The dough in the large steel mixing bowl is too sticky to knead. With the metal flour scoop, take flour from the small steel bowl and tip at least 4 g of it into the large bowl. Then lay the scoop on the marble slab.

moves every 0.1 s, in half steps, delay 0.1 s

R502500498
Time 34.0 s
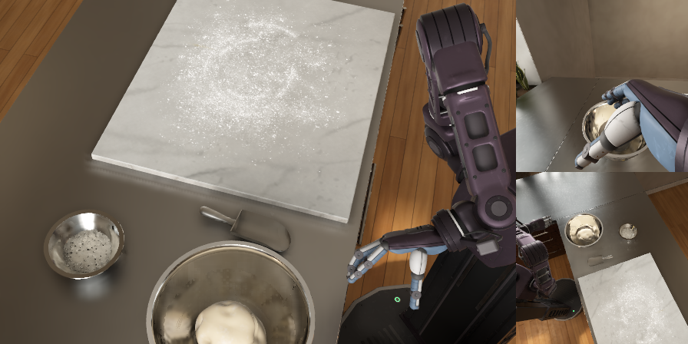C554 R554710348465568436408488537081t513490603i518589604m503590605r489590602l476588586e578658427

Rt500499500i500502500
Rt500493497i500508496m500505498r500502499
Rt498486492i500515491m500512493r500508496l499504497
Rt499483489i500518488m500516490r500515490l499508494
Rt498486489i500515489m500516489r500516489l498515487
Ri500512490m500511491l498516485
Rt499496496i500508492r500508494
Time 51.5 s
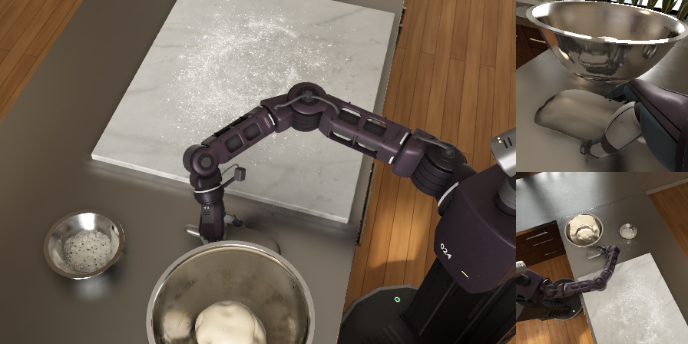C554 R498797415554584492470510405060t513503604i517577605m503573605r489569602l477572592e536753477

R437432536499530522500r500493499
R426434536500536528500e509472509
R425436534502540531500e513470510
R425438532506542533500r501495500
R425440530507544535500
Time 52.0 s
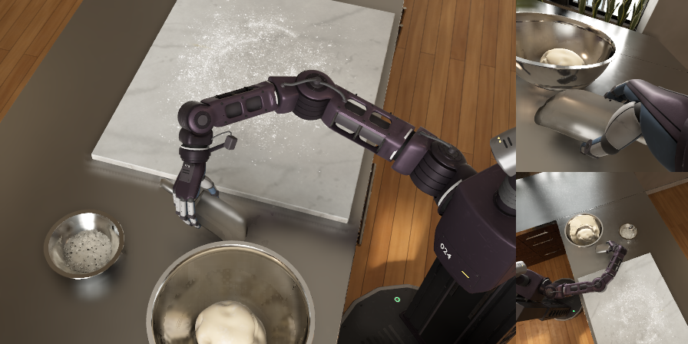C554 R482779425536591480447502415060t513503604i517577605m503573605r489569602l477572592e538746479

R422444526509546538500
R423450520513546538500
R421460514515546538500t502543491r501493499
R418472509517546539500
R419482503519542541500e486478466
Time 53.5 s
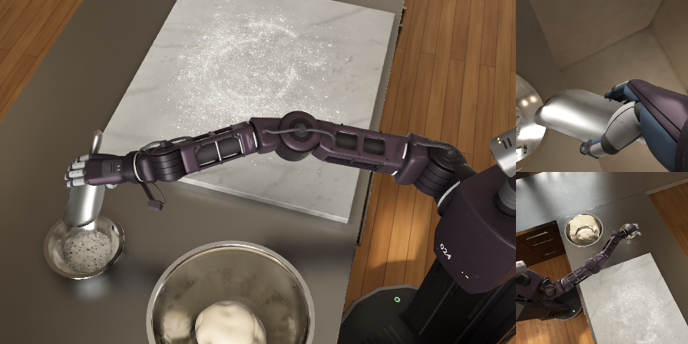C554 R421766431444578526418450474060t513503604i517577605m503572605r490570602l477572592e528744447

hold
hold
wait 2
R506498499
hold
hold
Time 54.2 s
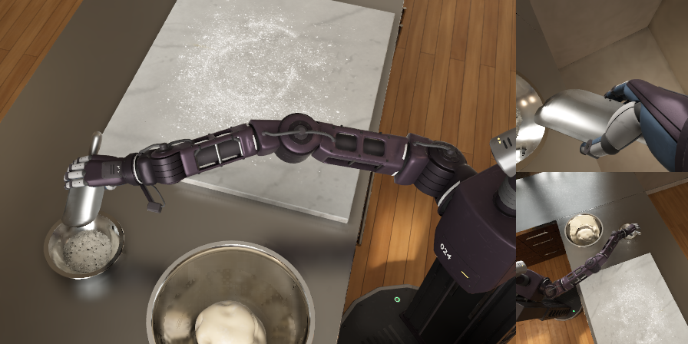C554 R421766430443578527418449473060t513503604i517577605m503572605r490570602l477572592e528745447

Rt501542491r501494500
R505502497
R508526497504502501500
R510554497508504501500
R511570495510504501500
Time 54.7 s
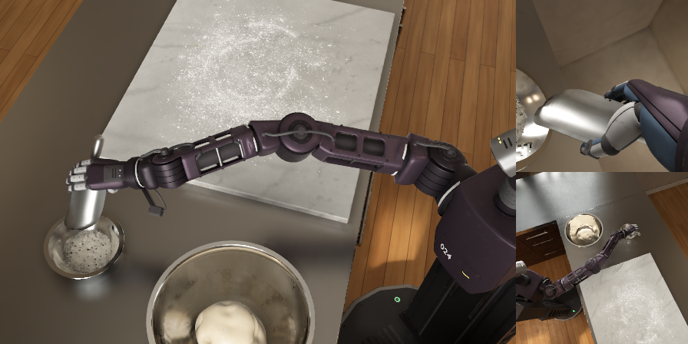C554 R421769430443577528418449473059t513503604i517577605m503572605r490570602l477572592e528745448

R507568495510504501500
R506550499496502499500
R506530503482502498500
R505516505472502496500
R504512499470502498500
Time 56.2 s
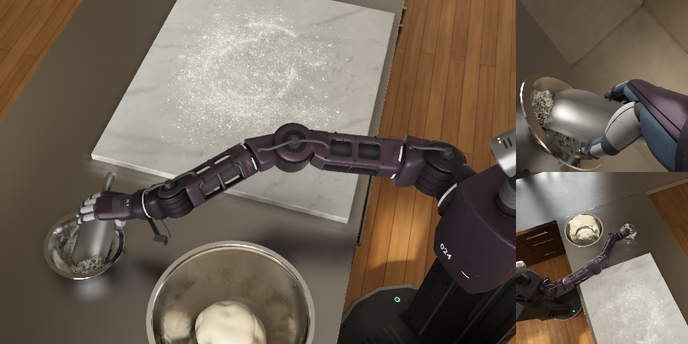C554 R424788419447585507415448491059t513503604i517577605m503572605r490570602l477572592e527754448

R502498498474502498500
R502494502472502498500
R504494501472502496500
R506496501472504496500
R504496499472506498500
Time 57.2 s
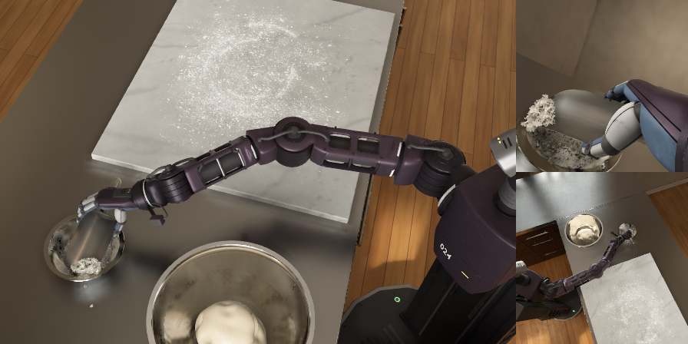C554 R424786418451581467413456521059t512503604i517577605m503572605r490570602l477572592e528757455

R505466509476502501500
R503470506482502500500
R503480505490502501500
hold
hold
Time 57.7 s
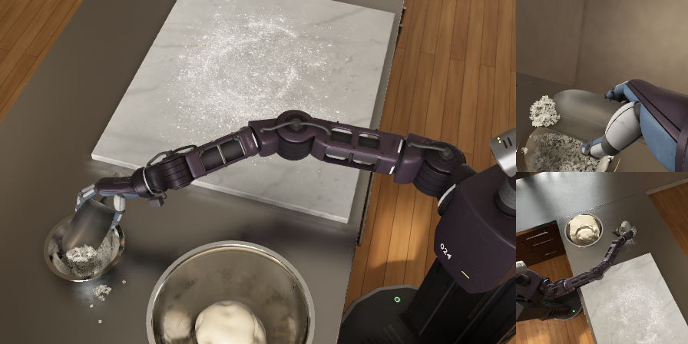C554 R424780420451574455413461530059t512503604i517577605m503572605r490570602l477572592e529756458

R504498499500500500500
Rt503542491i500469496m500488497r500494499
hold
R506494499498498500500
R515484496494496499500i499470497r500496500
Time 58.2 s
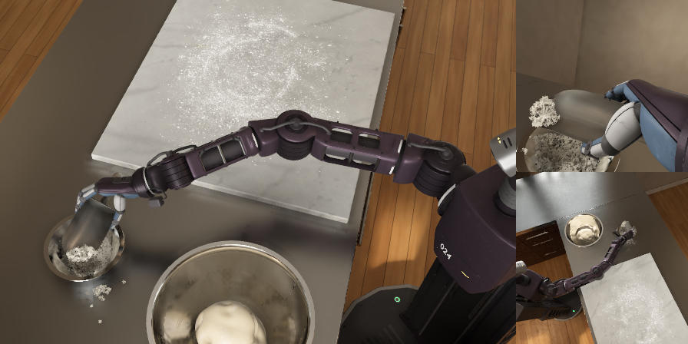C554 R425780420451574455413461530059t512503604i518577605m503572605r490569602l477572592e529756459

R523470495490492499500
R533456492488488498500e515478538
R544448486488484500500
R555440481488480498500
R566438477490478499500
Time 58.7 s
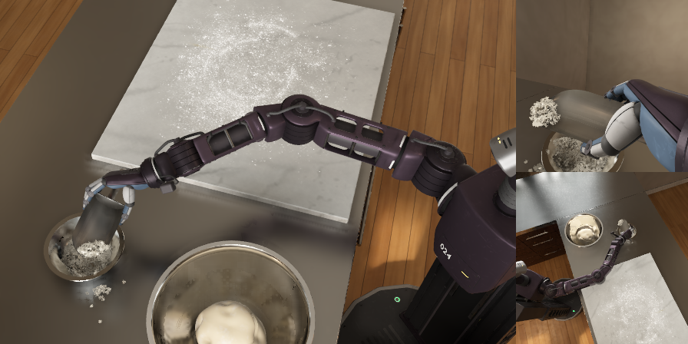C554 R431772417456571445410464526059t512503604i518577605m503572605r489570602l477572592e532752466

R575442470494474499500r501494499
R583456465498472500500
R594472458502472500500
R601484455506474503500
R605486452511476508500e525492538
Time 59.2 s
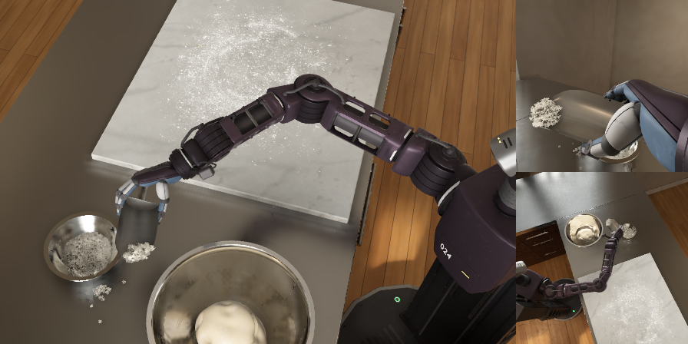C554 R454759408472569433406465504059t512503604i518577605m503572605r490569602l477572592e538749479

R608482450517476510500e520492529
R610476448520476515500e515492520
R602472447526474520500
R586466447532472529500
R563466452539470538500
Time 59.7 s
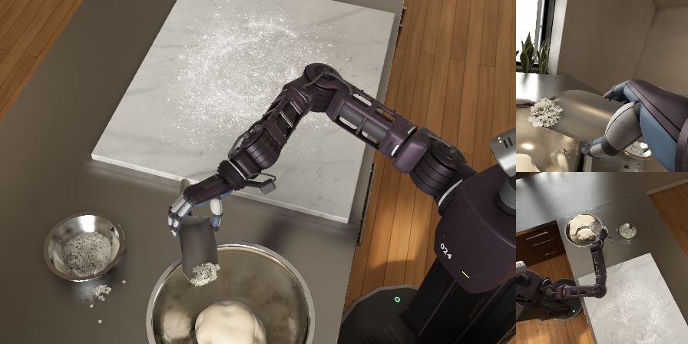C554 R481754395475577441414454477059t513503604i518577605m503572605r490569602l477572592e542747485

R538470461540472544500
R521478466540476546500
R518488470540480548500
R525494467539480552500e496480485
R531498466539482554500
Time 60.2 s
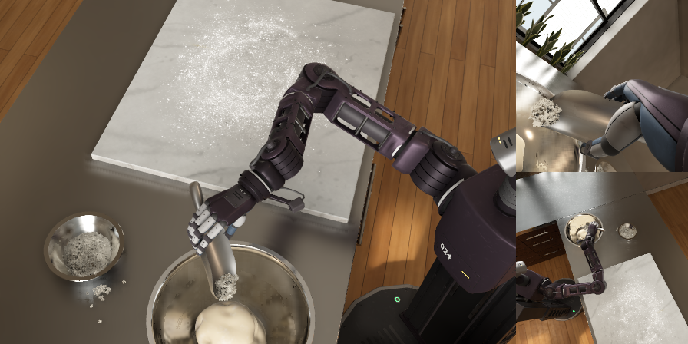C554 R488748387452580463446441440059t513503604i518577605m503572605r490569602l477572592e540742481

R537502465539484554500
R541506465539486552500
R543510463541488552500
R548514462541490552500
R550518462541492554500
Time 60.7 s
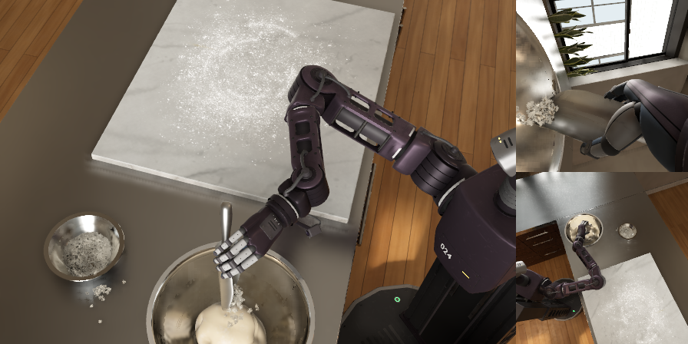C554 R496749379424561480481449416059t513503604i518577605m503572605r490569602l477572592e538739475

R549522464541496554500e484482451
R547524468539496552500e487480448
R540522471532498545500
R529518480524498533500
R515510490
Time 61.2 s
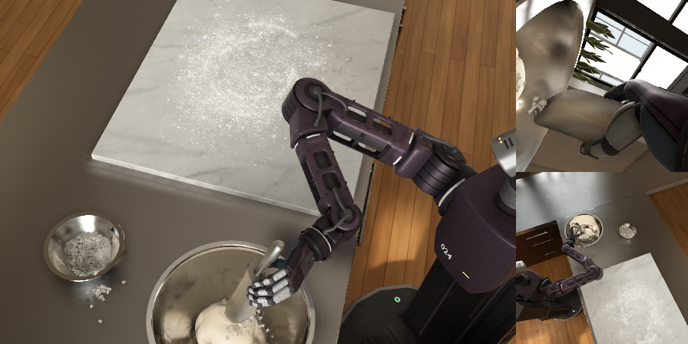C554 R508754370403521492504481402059t513503604i518577605m503572605r490569602l477572592e534735462

R506502499503500505500
hold
R502500498
hold
hold
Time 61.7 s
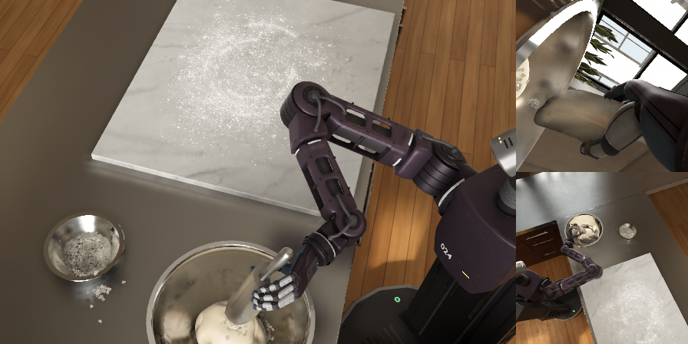C554 R509755370402517492505484401059t513503604i518577605m503572605r490569602l477572592e533735459

hold
hold
hold
hold
hold
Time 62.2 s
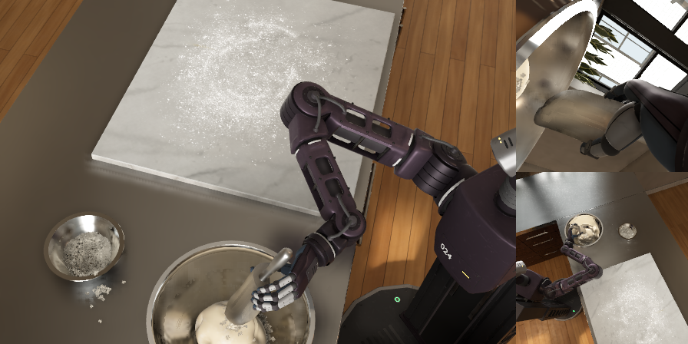C554 R509755370402517492505484401059t513503604i518577605m503572605r490569602l477572592e533735459

Ri499469497r500495500
hold
hold
hold
hold
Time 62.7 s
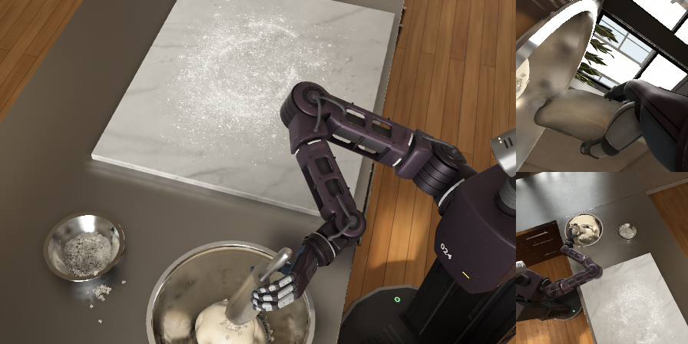C554 R509755370402517492505484401059t513503604i517577605m503572605r489569602l477572592e533735459

Rm501488498r501496500
hold
hold
hold
R491470507492500487500
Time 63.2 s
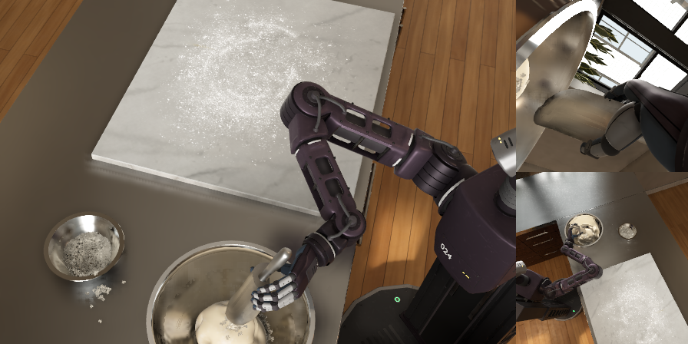C554 R509755370402517492505484401059t513503604i518577605m504572605r490569602l477572592e533735459

R480440515481500473500i499468496r500494499
R468422526471502460500
R459422531466502453500e527484552
R443442537464508453500r501497500e522494547
R427472545467518459500
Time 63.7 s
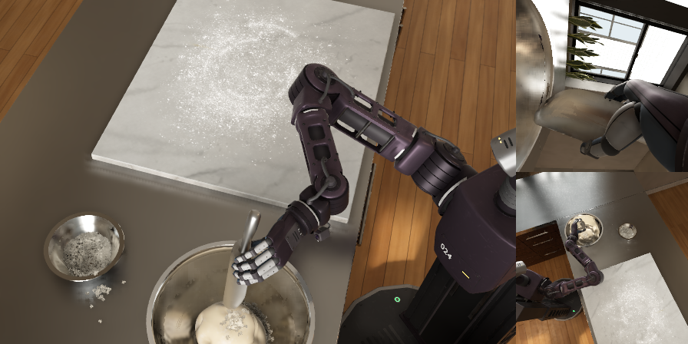C554 R501740375412545486495463407059t513503604i517577605m503572605r489569602l477572592e537732469

R406490552472530468500
R395498556481540477500r500494499
R391502558486546484500
R391502558488548486500e491498479
R391504560487548488500r501497500e490494472
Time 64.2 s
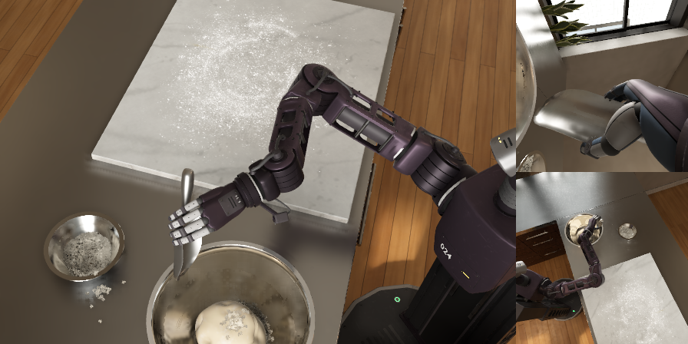C554 R477739389423563499460450423059t513503604i517577605m503572605r489569602l477572592e538734471

R395502562489546490500
R396506567487548490500
R398510567487546492500r501495499
R402522569485546492500
R408536570483544494500e483516445
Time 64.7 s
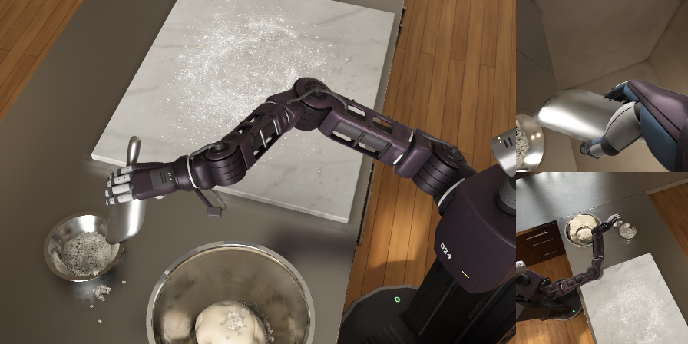C554 R448741407435573521427449454059t513503604i517577605m504572605r490569602l477572592e534734461

R418558568484540496500
R429572561486534498500
R443576551488528500500
R458572541492522501500
R474558527496516501500
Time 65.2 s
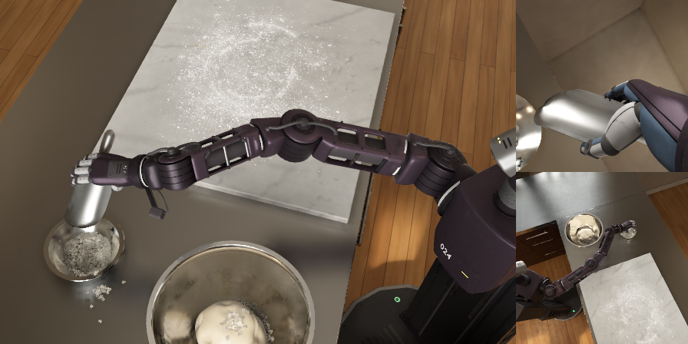C554 R425759426448581529415449491059t513503604i517577605m503572605r490569602l477572592e529743447

R486542516498510502500
R495520507
hold
hold
hold
R504498499
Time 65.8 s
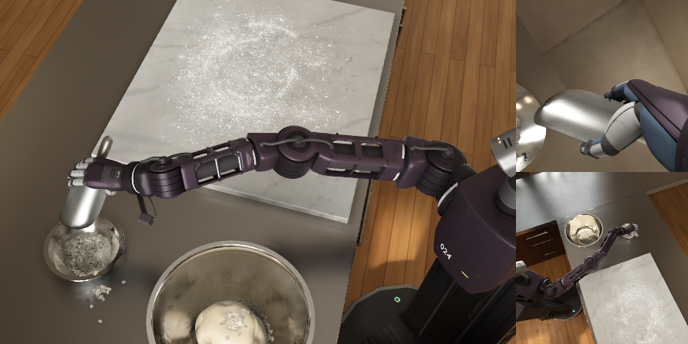C554 R422767429450581530415448498059t513503604i517577605m503572605r490569602l477572592e528749441

R504502499
R504526499504500501500
R504552499508500501500
R503570496510500499500
R503570494510500499500
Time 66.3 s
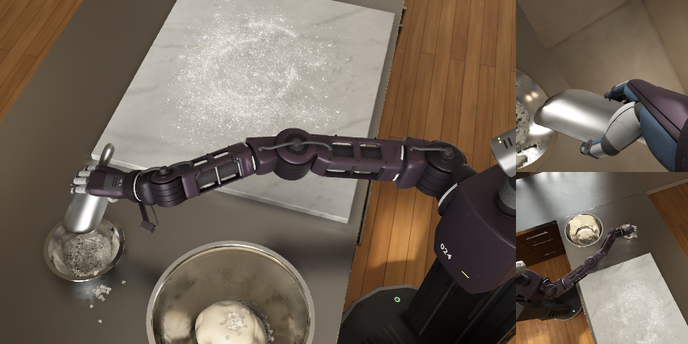C554 R422775429450580534415448496059t513503604i517577605m503572605r490569602l477572592e527751442

R506552497498502500500
R508532499484504502500
R508518497475504503500e500500512
R508510489478504501500e499502504
R507504481484502500500e503500496
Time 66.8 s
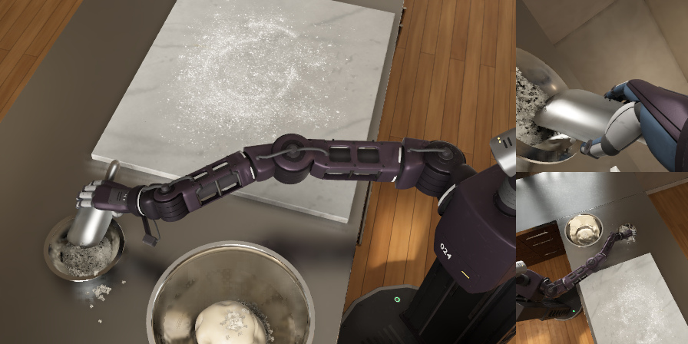C554 R423786428450582529415447501059t513503604i517577605m503572605r490569602l477572592e527757443

R507504475490502501500e499502490
R508500471494502501500
R510500471496502501500
R510498471496502501500
R510498471
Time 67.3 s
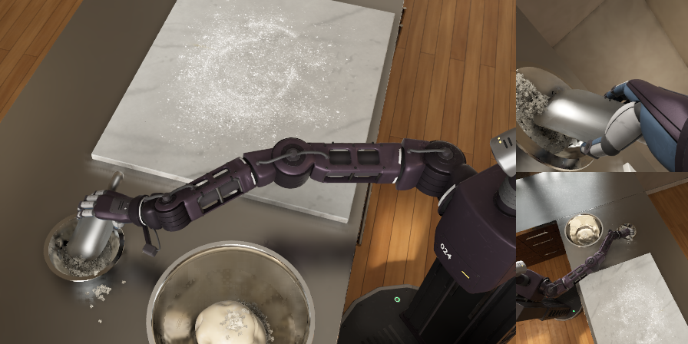C554 R424788421450584521415447509059t513503604i517577605m503572605r490569602l477572592e527757441

R508500473496502499500
R507500475494500501500
R506500485486500502500
R505500497477500503500
R502498500473502502500
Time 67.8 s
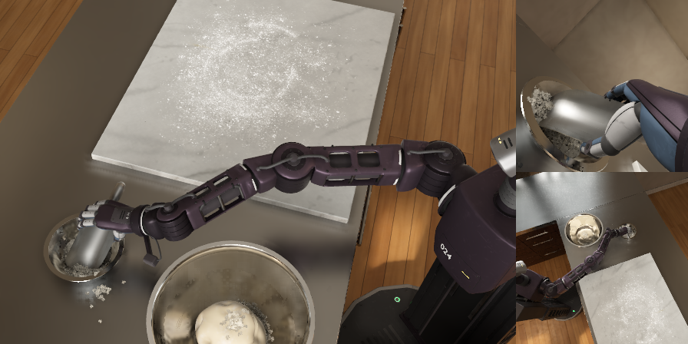C554 R425788415449585515416448514059t513503604i517577605m503572605r490569602l477572592e527758438

R502496500471502502500
R504496501471502504500
R504496501473502504500
R502496500473502504500
R502496498471502504500
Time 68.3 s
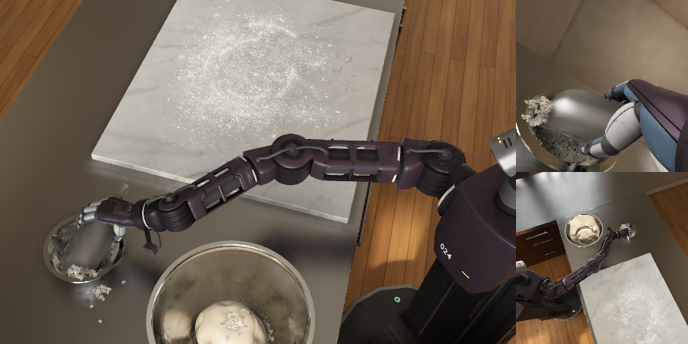C554 R425788415447585494418451529059t513503604i517577605m503572605r490569602l477572592e527759444

R506492503471502504500
R507486507471502504500
R507476511473502504500
R505468511473500504500
R503468508477500503500
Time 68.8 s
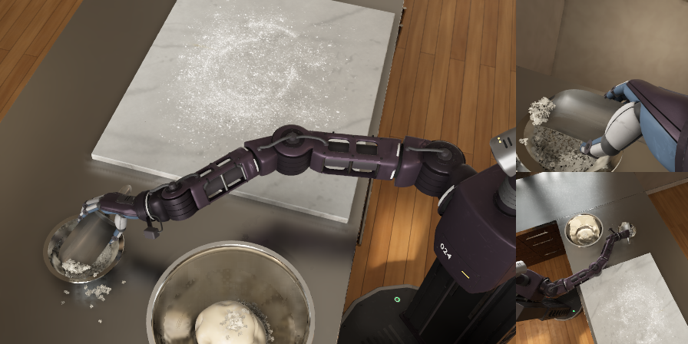C554 R425785416444578473420457542059t513503604i517577605m503572605r490569602l477572592e528760451

R503472506481500504500
R504480503490500503500
hold
hold
hold
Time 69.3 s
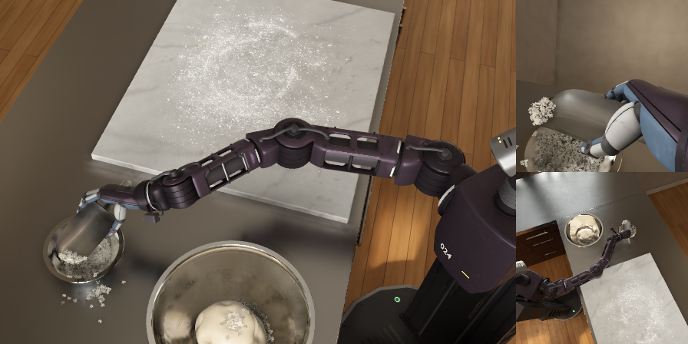C554 R425780417443574464421461547059t513503604i517577605m503572605r490569602l477572592e528759455

R504498499
hold
hold
hold
hold
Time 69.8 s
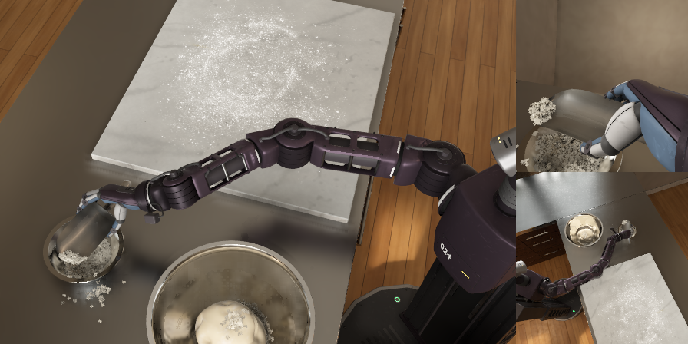C554 R425780417443574464421461547059t513503604i517577605m503572605r490569602l477572592e528759455

R512486500496496499500
R521474497492492501500e508482529
R533460494488486500500e514480546
R542448492486482500500e517482553
R552440489488478498500
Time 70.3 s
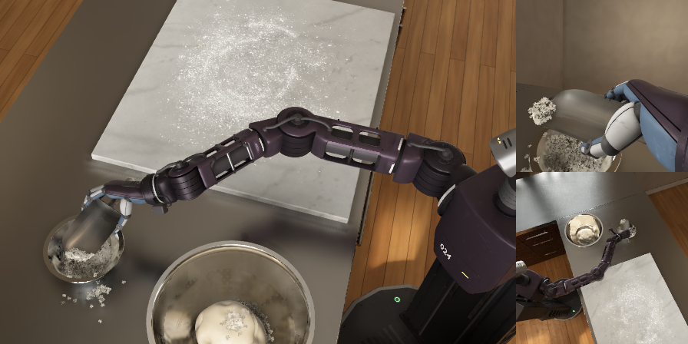C554 R430774416445571456418464544059t513503604i517577605m503572605r490569602l477572592e530756461

R561436484492474499500
R572440477494470499500
R578450472496466499500
R587468467500466500500
R598480463504466503500
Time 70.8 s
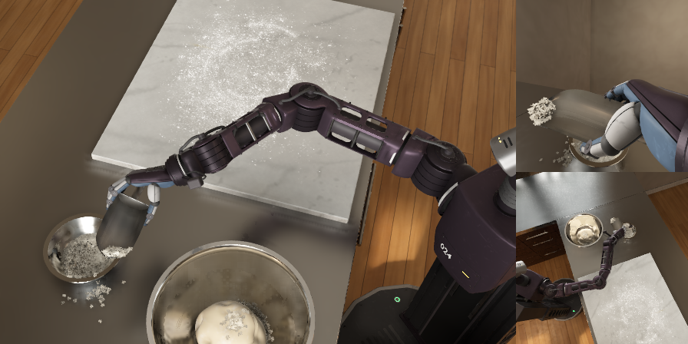C554 R448760410460568439408467523059t513503604i517577605m503572605r490569602l477572592e535752475

R602484459509470505500
R607484456515472506500e522488531
R607480452521472511500
R606476450524470515500
R594470450531468522500
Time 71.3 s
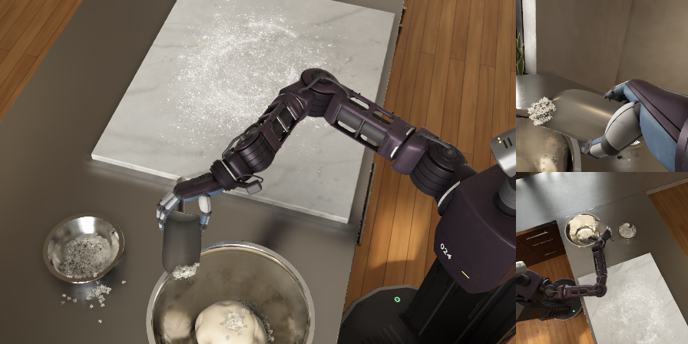C554 R472757400471573438408461497059t513503604i517577605m503572605r490569602l477572592e541750484

R575466452538466529500
R544468458542468536500
R519474464543470542500
R512482467542474546500
R516490468542476548500e494482485
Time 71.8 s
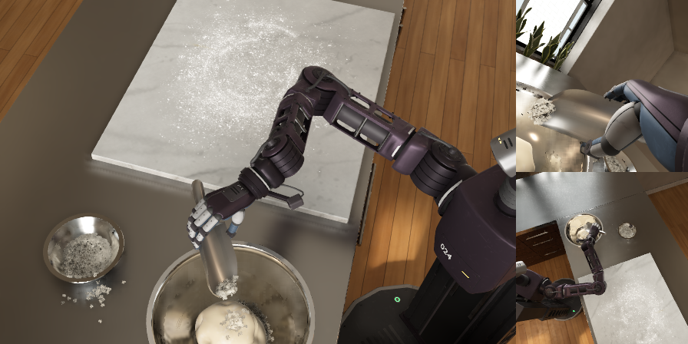C554 R488749390463582456429445456059t513503604i517577605m503572605r490569602l477572592e540745481

R525496467541478552500e494484485
R531500466541478554500e494488485
R539506463541480554500
R542508461541484552500
R546512462543490552500
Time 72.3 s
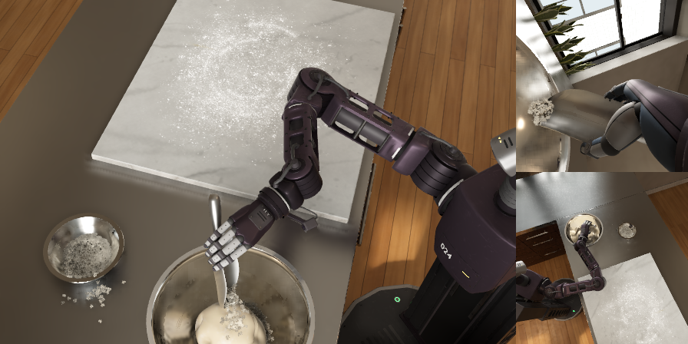C554 R494749381429567478473445421059t513503604i517577605m503572605r490569602l477572592e538742476

R550514462543492554500
R551520463541492554500e486486456
R549526464541494554500e484486451
R542524471536496547500e486492452
R533522476529498538500e488496458
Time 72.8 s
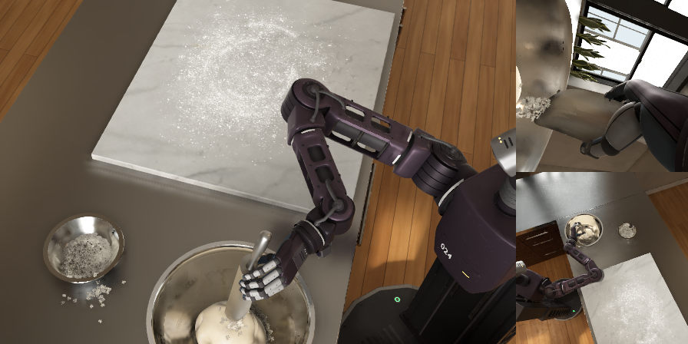C554 R506753372405530491500474403059t513503604i517577605m504572605r490569602l477572592e534738465

R520514487515500522500
R509504495505500509500
hold
hold
hold
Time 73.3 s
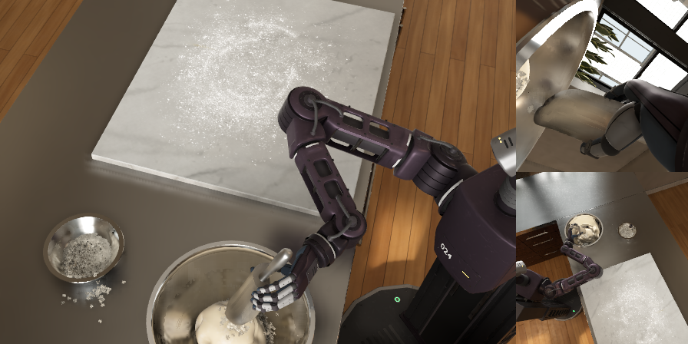C554 R509755370402517493504484401059t513503604i518577605m504572605r490569602l477572592e532738459

hold
hold
R500498498
hold
hold
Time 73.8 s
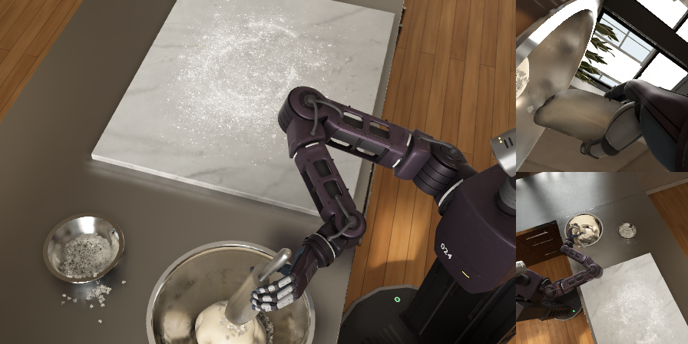C554 R508755369402517493504484401059t513503604i518577605m504572605r490569602l477572592e532738459

hold
hold
hold
hold
hold
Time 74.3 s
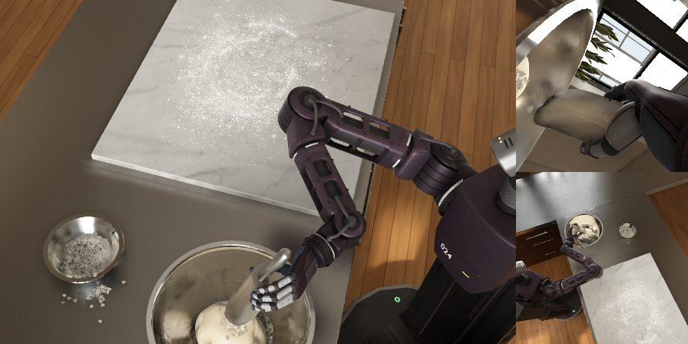C554 R508755369402517493504484401059t513503604i518577605m504572605r490569602l477572592e532738459

R493470507492500487500r500494500
R480442515481500473500
R468424526471500460500
R459422531464502453500r500496499
R444442539464506453500e522494545
